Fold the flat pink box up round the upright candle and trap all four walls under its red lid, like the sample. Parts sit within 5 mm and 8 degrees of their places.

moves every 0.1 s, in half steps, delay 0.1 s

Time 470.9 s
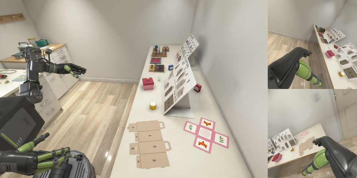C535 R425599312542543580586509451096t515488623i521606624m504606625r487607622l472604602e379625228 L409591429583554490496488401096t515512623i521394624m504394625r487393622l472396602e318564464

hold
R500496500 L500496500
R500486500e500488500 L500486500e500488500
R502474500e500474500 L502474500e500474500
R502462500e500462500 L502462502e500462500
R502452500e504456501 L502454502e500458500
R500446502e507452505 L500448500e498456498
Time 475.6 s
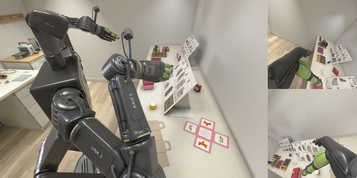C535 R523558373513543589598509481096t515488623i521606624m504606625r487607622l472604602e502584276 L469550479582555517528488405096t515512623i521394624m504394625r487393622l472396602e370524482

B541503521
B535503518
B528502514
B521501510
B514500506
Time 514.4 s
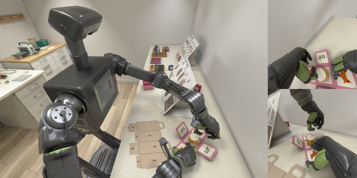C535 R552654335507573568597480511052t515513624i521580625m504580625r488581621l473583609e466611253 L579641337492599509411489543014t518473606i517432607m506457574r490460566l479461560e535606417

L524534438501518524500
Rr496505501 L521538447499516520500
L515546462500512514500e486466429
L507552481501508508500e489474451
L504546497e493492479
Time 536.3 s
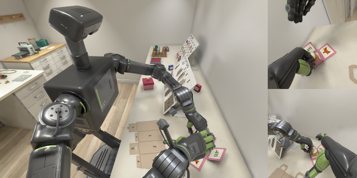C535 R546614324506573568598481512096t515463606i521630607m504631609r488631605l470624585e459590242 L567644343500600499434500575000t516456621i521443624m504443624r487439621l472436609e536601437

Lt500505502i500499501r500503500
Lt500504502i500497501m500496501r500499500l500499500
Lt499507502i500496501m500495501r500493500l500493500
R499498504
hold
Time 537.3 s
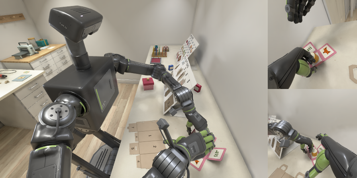C535 R546614324506573568598481512096t515463606i521630607m504631609r488631605l470624585e459590242 L567644343500600500434500575015t515468625i521438625m504438625r487438621l472436609e536601437

R513532488500496500500i500487510m500487510r500487510l502488511 L502500500500500498500t500507500i500493500m500493500r500493500l500493500
R514538486500496500500t500509506i500486509m500487508r500487508l500489508 L502498500t500504500m500496500r500496500
R514538486t500506503i500487508m500488507r500487507l500485509 L502498498498500498500t500507500i500493500m500493500r500493500l500493500
R512538486500496500500t500504502i500486506m500487505r500487505 L503498495t500504500i500496500m500496500r500496500l500496500
R512536486t500504502i500485503m500488502r500488502l500490505 L503496495498500498500t500509500i500492500m500491500r500491500l500492500
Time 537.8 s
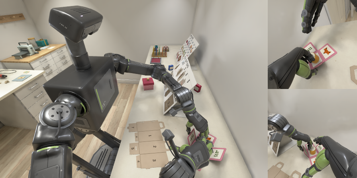C535 R550622321504573568597482514096t515477617i521611622m504611623r488611619l472602603e460594243 L568644342501600499434502575030t515476625i521430625m504431625r487430621l472428609e536601437

R514538486500496500500t500505503i500488501m500489501r500489501l500489503 L505496495498500498500t500504500i500496500m500496500r500496500l500497500
R514538486t500508504i500491499m500488500r500487500l500488502 L505496493498500498500t500509500i500491500m500491500r500491500l501494500
R515538488500498500500t500508504i500491499m500488500r500487500l500493501 L505498493498500498500t500504500i500496500m500497500r500497500
R513538488500496500500t500511504i500488500m500488500r500488500l500497500 L505496495498500498500t500509500i500491500m500491500r500491500l501491500
R513536490t500511502i500494500m500488500r500490500 L503496495498500498500t501504500i500497500m500497500r500496500l500495500
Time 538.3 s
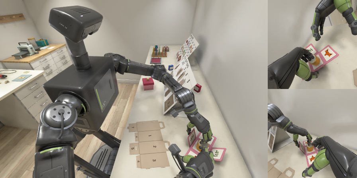C535 R554633316502573568597482517090t515486622i521591625m504592625r488591621l473584609e462600246 L570644340502600497434504575051t514486625i521420626m504420626r487420621l473419609e536601435

R512534496498498500500t500510501i500494500m500495500r500495500l500499500 L503496495t500510500i500490500m500490500r500490500l500493499
R511528505t500512500i500496500m500496500r500496500 L505498495498500498500t500505500i500496500m500496500r500496500
R510522511500498498500t500511500m500498500 L505496495t500510500i500490500m500490500r500490500l500493498
R508520515t500511500 L505498495r500494500l500496499
R507518519t501500500m500499500e517506510 L505498495500500498500t500509500i500490500m500490500r500490500l500493498
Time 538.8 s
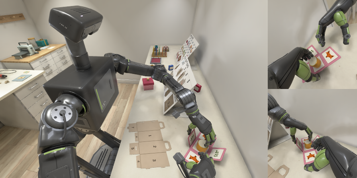C535 R557642316500573568596481520063t515504625i521581625m504581625r488581621l473583609e464606249 L571644338503600496434505575070t515496625i521411626m504411626r487410622l473410608e536602434

R507516521t500505500i500497500m500498500 L503498495498500498500t500506500l500494498
R507512521t500504500i501500500m500500499 L503500495t500507499i500492499m500492499r500492500l500492496
R505514524t500504500i500501500m500501500 L505500495t500506499i500494499m500493500r500493500l499493496
R505514524t500501500i500501500m500501500 L505500495500500498500t500507498i500493498m500492499r500492499l499493496
R505514520t500508499i500496500m500498500 L503500495i500497499m500495500r500495500
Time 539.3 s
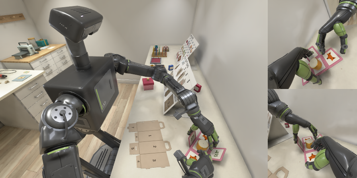C535 R559647321500573569596481520054t515511625i521579625m504580625r488581622l473583609e468608252 L573644336504600495434507575096t515508624i521397625m504398625r487397622l472399604e536602432

R504512514t500502500i500501500m500499500 L503500495498500498500t501509496i500494497m500493497r500493497l500494496
R501512508t500507500i500497500m500498500 L503500495t501508496i500492496
R499512504t500498500i500503500m500501500 L503500495t500513492i500489494m500492495r500492495l500493495
R498512502 L503502495t500505496i500490495m500497498r500497498l500497498
R498516502i500502500 L503502495498498498500t500505497i500487493m500492495r500492495l500493494
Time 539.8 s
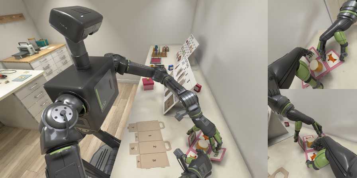C535 R560651324500573568596481520047t515516624i521578625m504579625r488581622l473583609e470610254 L575644334505600494435508575096t516521619i521392623m504388622r487387618l472391599e536602431

R498518502 L503502495t500502498i500489493m500493495r501493495l500493494
R498512502 L503504494t499507495i500489491m500490493r501492494l499492492
L503506492500498498500t499504498i500495495m500496498r500497497l500497497
Rr499501501 L505508491t499509491i500491491m500492494r500492494l499495495
Rr498501501 L505506493498498498500t500505494i500494494m500496496r500495496l499496496
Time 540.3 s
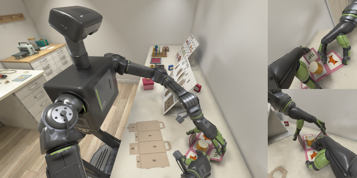C535 R561654324501573569596480520052t515514624i521580625m504580625r489581621l473583609e469612255 L576646332506600493434509574096t515530612i521379615m504377615r488378611l471382592e536603428

Lt500507490i500492493m500493494r500493494l498492491
Lt501504494r500496496l499496495
Ll499497496
Rr498501501 L500498500t502502498m500499499
Rr497501501 L507500491503498504500t502500500
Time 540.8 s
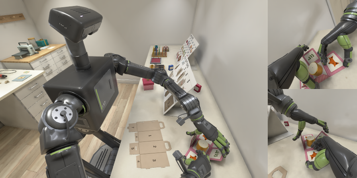C535 R561654324501573569596480520052t515513624i521580625m504580625r488580621l473583609e469612255 L576647331507599492433510574096t514536605i521370607m504370609r487370605l470376584e536604427

Rr497502501 L513502480507496507500t501500501
L517504477511494509500t501500501
L513506480512496511500
L509510489512498515500
R496508501499500504500 L503510495514500514500
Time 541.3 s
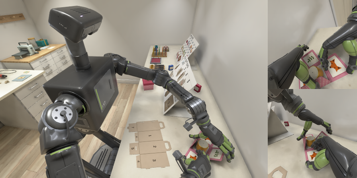C535 R561653324501573569596479520052t515513624i521580625m504580625r488580622l473583609e469612255 L579648327501600500430500572096t515537606i521370607m504369608r487369604l469375583e537601418

L500508500512500513500t500499500
Rr497503500 L498506502509500509500
L493502507
R498508500 L488500514
L488498516498500498500t500500501
